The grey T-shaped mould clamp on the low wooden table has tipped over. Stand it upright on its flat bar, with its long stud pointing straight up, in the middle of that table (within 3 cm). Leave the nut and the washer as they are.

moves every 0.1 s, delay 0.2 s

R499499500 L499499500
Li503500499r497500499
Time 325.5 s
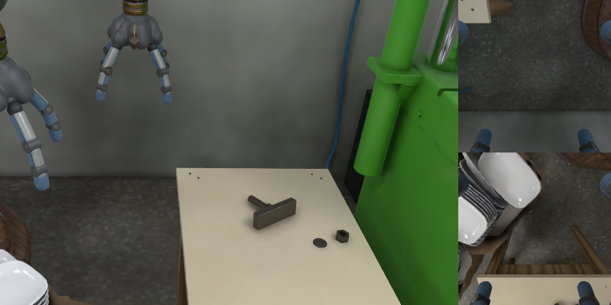C530 R414626447500600500561500580195t500390679i609500679m500609679r391500679e327562390 L453637560500600500439500420195t500610679i610500679m500390679r390500679e369570621

Li513500495r487500495
Li523500489r477500489
Li525500486r471500483
Li523500484r477500484
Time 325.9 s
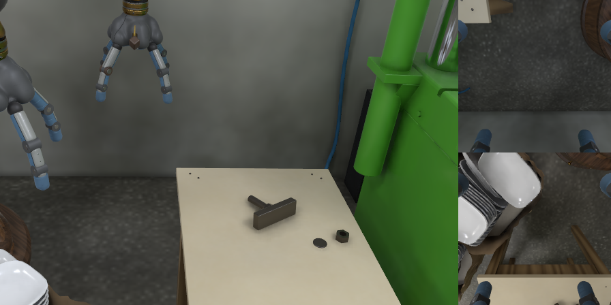C530 R414626447500600500561500579195t500390679i609500679m500609679r391500679e327562390 L453637560500600500439500420195t500610679i617500676m500390679r383500676e369570621

Li515500488r485500489
Li510500492r492500494
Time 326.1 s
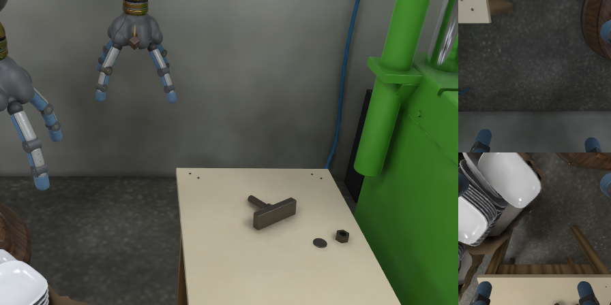C530 R414626447500600500561500579195t500390679i609500679m500609679r391500679e327562390 L453637560500600500439500420195t500610679i633500668m500390679r365500666e369570621

hold
hold
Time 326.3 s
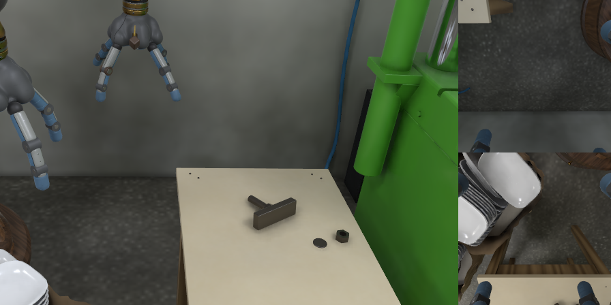C530 R414626447500600500561500579195t500390679i609500679m500609679r391500679e327562390 L453637560500600500439500420195t500610679i641500661m500390679r358500661e369570621

Le497505494
Le492511485
